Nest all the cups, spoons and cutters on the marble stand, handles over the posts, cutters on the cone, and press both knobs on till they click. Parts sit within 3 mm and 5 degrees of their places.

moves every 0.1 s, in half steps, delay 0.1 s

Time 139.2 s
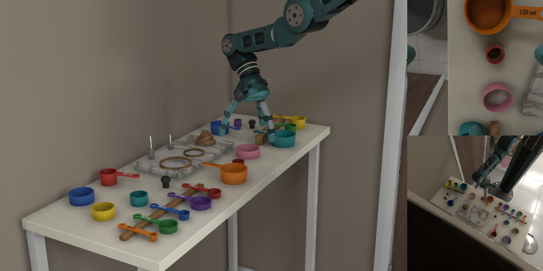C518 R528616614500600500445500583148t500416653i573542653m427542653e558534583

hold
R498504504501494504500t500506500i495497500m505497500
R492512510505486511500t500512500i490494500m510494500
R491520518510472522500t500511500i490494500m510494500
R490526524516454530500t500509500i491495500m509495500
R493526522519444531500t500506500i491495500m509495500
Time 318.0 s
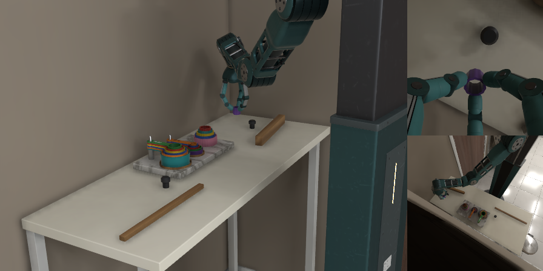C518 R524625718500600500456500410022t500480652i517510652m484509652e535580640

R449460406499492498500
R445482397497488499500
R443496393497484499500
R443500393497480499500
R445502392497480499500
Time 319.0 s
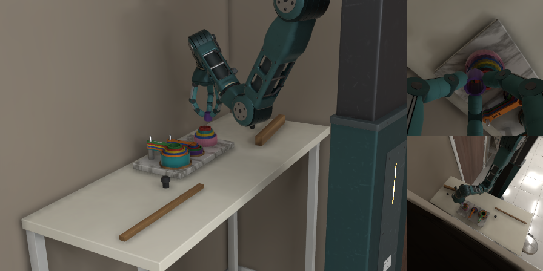C518 R497617667500600501479501402022t500480652i517510652m484509652e528599610

R490508482499498498500
R497502495
R500500500498498501500
R500500500
hold
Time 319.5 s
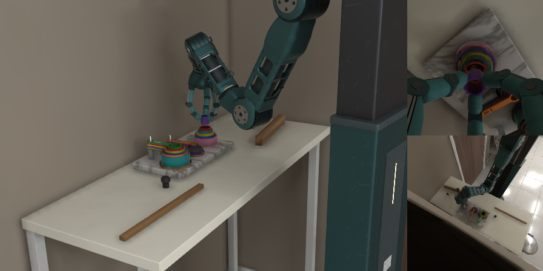C518 R496619663500600500481500402022t500480652i517510652m484509652e528600607

R500502500
R500512500
R500524500
R500530500
R500528500
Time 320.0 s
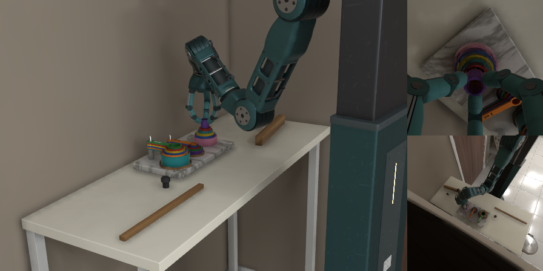C518 R496622663500600500481500402022t500480652i517510652m484509652e529601606

R500518500
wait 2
Rt500504498i496497498m504497498
Rt500501500i500500501m501500500
Rt500499500i501500500m499500500
Rt500498500i502501500m499501500
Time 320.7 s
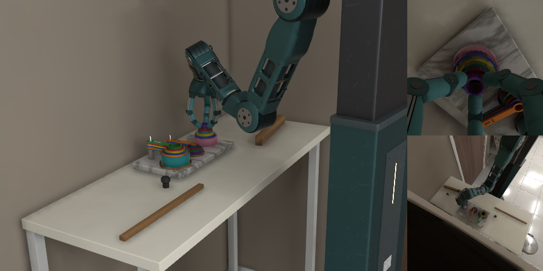C518 R496625663500600500481500402023t500480652i517510652m483510652e530602604

Rt500498500i502501500m498501500
Rt500497500i503502500m498501500
Rt500497500i504502500m497502500
Ri504502501
Ri504502501
